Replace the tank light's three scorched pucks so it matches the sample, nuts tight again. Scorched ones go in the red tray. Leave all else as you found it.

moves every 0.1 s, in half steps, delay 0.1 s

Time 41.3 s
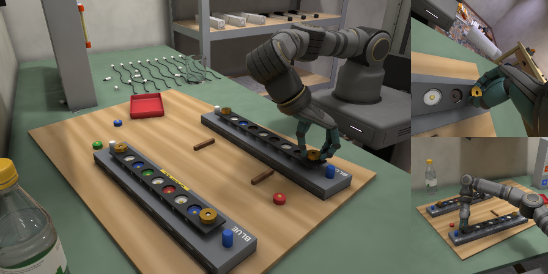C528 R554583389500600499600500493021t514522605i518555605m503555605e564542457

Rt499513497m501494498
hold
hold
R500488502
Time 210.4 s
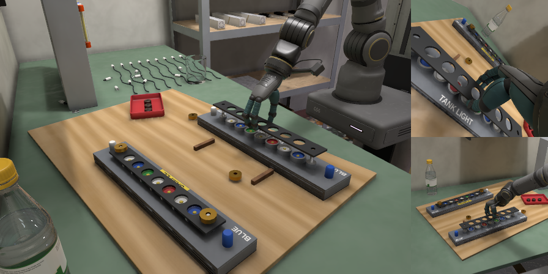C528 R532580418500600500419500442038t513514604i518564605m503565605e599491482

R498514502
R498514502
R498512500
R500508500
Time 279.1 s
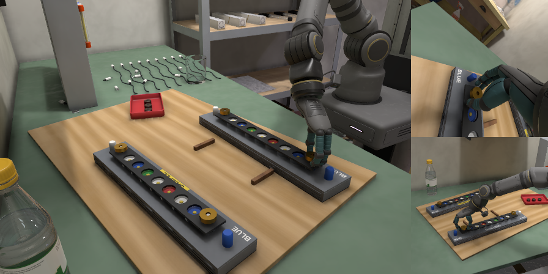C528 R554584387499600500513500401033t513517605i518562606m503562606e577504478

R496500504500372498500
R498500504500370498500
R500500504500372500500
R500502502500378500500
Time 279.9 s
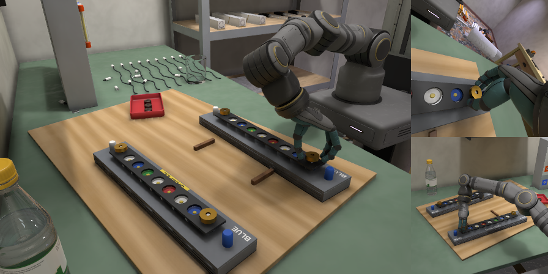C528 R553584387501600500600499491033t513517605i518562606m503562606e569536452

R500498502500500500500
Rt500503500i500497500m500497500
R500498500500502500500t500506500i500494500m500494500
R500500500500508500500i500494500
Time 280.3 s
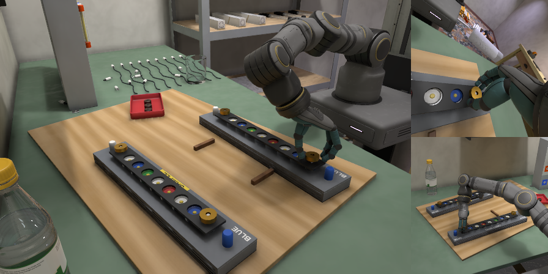C528 R553583388501600500600499492030t513518605i518561606m503561606e569536452

R500500500500518500500t500503500i500494500m500494500
R500500502500528500500t500500499i500494500m500494500
R500498500500552500500t500501499i500498499m500499499
R500500500500578500500t501507499i500496499m500499499
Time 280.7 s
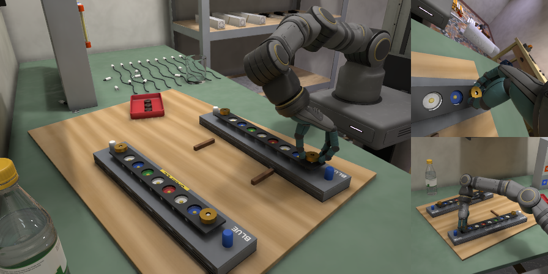C528 R553584387500600500598500479023t512519605i518555606m503555606e567534455

R500498500498600500500t501513498i500494498m500498499
R500498500498612500500t501515497i499492498m500496499e506414600
R500498500498618500500
R500500500500620500500t501514496i499491497m500496498
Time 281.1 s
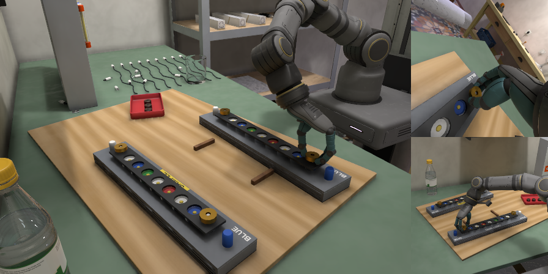C528 R553584387500600500568500426021t512521605i518555606m503555605e565521471

R500500500500616500500
R500500500498610500500
R500500500498596500500
R498500500498586500500
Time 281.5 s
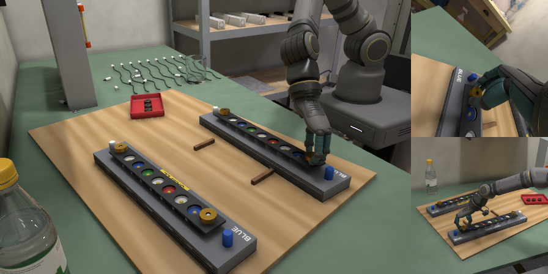C528 R553584387500600500503500400021t512522604i518555605m503555605e576505478

R498500500500576500500
R498498500500572500500t503513497
R498498500500568500500
R498498500500568500500
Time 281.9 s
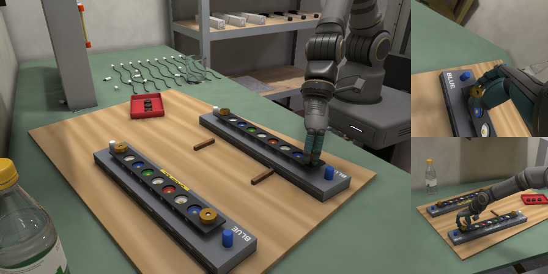C528 R553584387500600500456500410021t512522604i518555605m503555605e593496471

R500498500500570500500
R498498500500572500500
R498498500500578502500
R498498500502586502500
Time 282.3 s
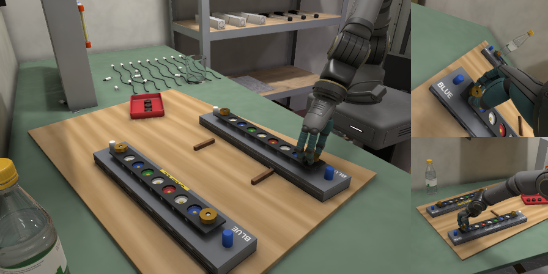C528 R553584387501600499422500437021t513522604i518555605m503555605e607495462

R498498500502598502500
R496498500502610502500
R496498500502618502500
R496498502502620502500
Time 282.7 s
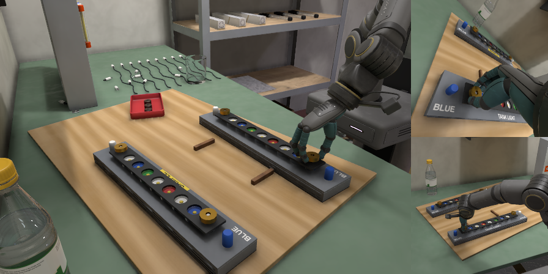C528 R553584387500600500400500495021t513522604i518555605m503555605e617500452

R498498502500620500500
R500498504500620500500
R500500504500620500500
R500500504500614500500
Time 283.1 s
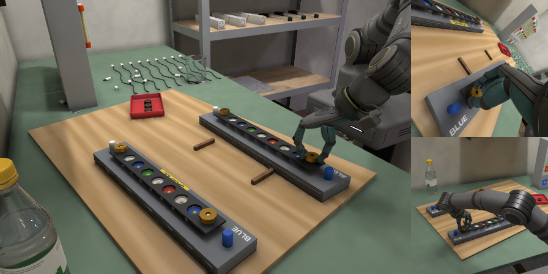C528 R552584387500600500424500565021t513522604i518555605m503555605e616513438

R500498504502580500500
R500498504502540498500
hold
hold
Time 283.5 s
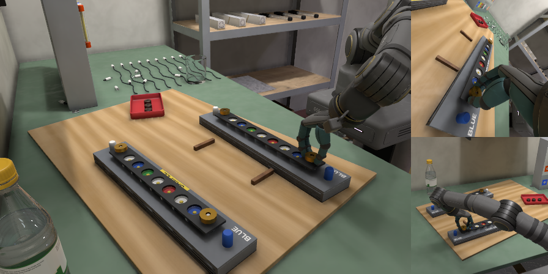C528 R553584387500600501460499592021t513522604i518555605m503555605e606528431

R500498502500500500500
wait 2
R500498502498498500500t500511497i499492498m501497499
R498498502498492500500t500504499i500497499m500499499
R498498502500482500500t500499500i500501500m500501500
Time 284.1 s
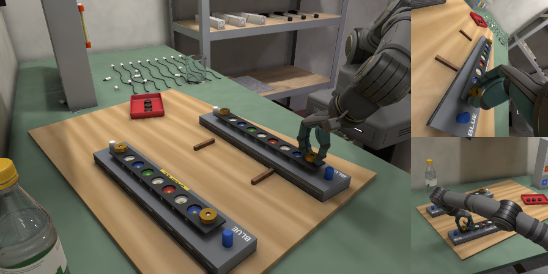C528 R553584387500600501460499592021t513522604i518555605m503555605e606528431

R498498500500468500500t500499500
R498498500500434500500t500498500i500502500m500502500
R498498500500402500500t500498500i500502500m500503500
R500498500500378500500t500496500i500505500m500505500
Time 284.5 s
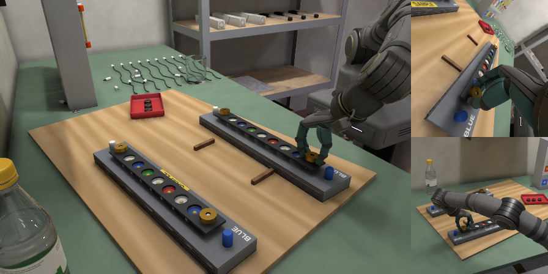C528 R552584387500600500443500582025t513519605i518557605m503556605e610522433

R502498500500372500500
R502498500500370500500m500503500
R502500500498370500500t499500500
R502500500498374500500
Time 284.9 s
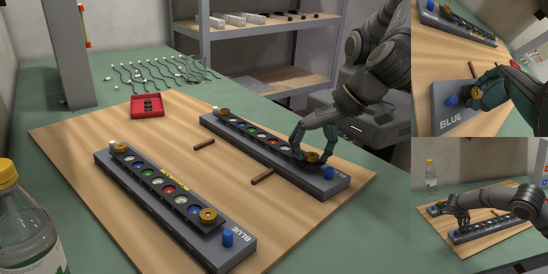C528 R552584387500600501402500518033t513516605i518561605m503561605e618505445

R502500500498382500500
R500500500500396500500
R498498502498408500500
R498498502498418500500
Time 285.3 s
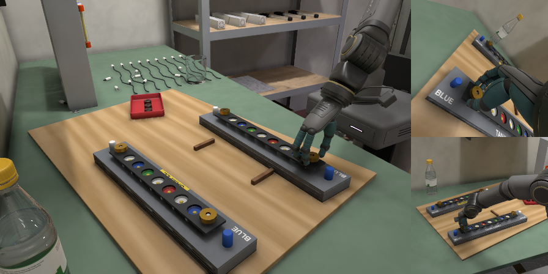C528 R553584387500600501416500446033t512516605i518562605m503562605e612496458

R496498502498424500500
R496500500500428498500
R496498500500428498500
R498498500500428496500
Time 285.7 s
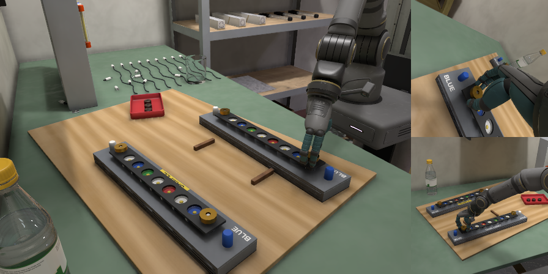C528 R553584387499600501452500412033t512516605i518562605m503562605e598495468

R498496500498424496500
R498496500498416496500
R498496500498404496500
R498496502498390498500
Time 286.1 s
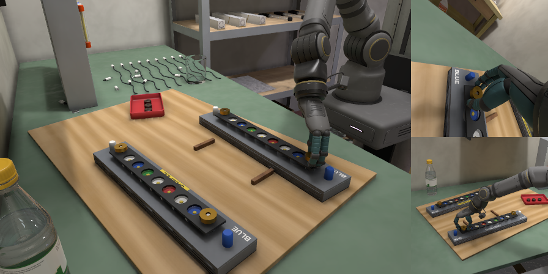C528 R554584387499600501498501400033t512516605i518562605m503562605e581501476

R498498502500380498500
R496500502500374498500
R498500502500372498500
R498502504500374500500
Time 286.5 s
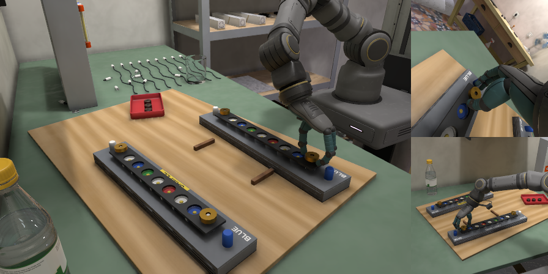C528 R553583387500600500565500424033t512516605i518562605m503562605e566518474

R500500504500380500500
R500500504502414500500
R502500502502454500500
hold
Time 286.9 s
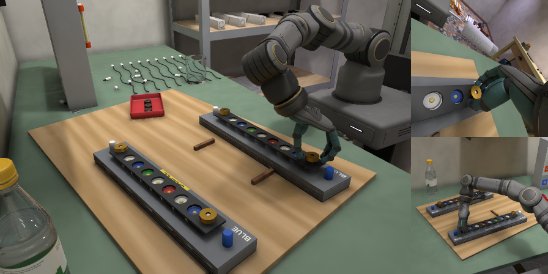C528 R553584387501600499599499486033t512516605i518562605m503562605e567534455

hold
hold
R500498502500504500500t500505500i500495500m500496500
R500498502500510500500t500506500i500494500m500495500
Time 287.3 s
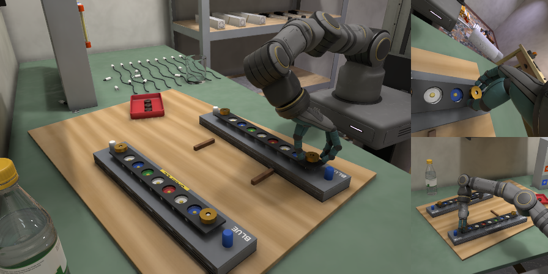C528 R553584387501600500600499492033t512516605i518562605m503562605e569536452

R500498502500518500500
R500498502500530500500t501500500i500494500m500495500
R500498500500554500500t501499500i500499500m500495500
R500498500500580500500m500495500
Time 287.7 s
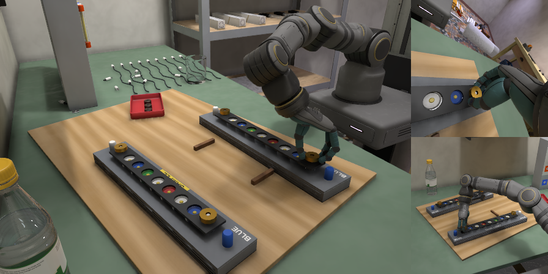C528 R553584387500600500598500479024t512519605i518556606m503556605e567533456

R500498500500602500500t501504499i499496499m501500500
R500498502500614500500t501509498i499493498m501499499
R500500502498620500500t501513497i499491497m500498498
R500500502498620500500t501514497i500490497m500496498
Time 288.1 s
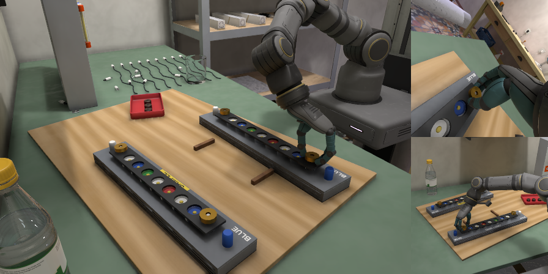C528 R553584387500600501567500426023t512520604i518555605m504555605e566520471

R500498502498616500500i500491498
R500500500500610500500t503513497
R498500500500598500500
R498500500500586500500
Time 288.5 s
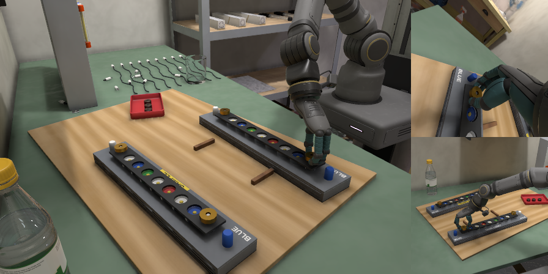C528 R553584387500600500502500400021t511521604i518555606m503555605e577504477

R498498502498576500500
R500498502500572500500
R500498500500570500500
R500498500500570500500
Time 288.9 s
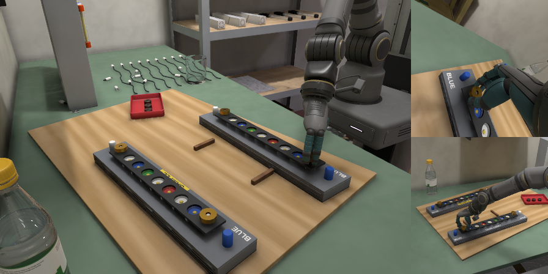C528 R553584387501600500455501410021t512521604i519555606m503555605e593496471

R500498500500570502500
R500498500500572502500
R498498500500578502500
R498498500500588502500
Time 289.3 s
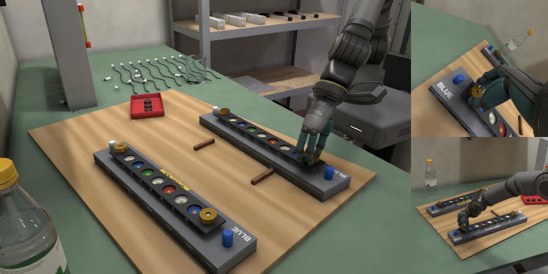C528 R553584387501600500422501438021t512521604i519555606m503555605e608495461

R498498500502600502500
R498498500502612502500
R498498500500618502500
R498498502500620502500
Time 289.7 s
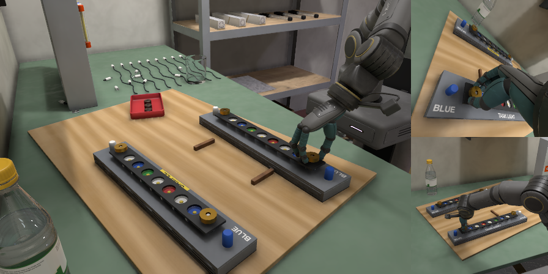C528 R553584387501600500400501497021t513521604i519555606m503554605e618501451

R498498502500620502500
R498498502502620500500
R498498502500620500500
R500498502500612498500
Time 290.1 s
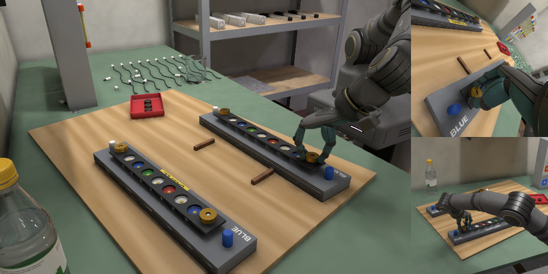C528 R553584387499600500425500566021t513521604i519555606m503554605e617514437

R500498502500578498500
hold
hold
hold
